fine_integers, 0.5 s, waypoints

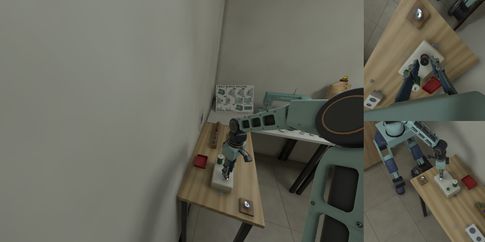R 525 90 122, 1 0 -100, -83 55 -1, 35. Camera 5 164 703, 81 28 -52, 32 -95 0
52517,8963,12192,-14770,27588,-17,3548

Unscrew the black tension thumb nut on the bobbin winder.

52605,9005,12092,1870,31249,-21,3551
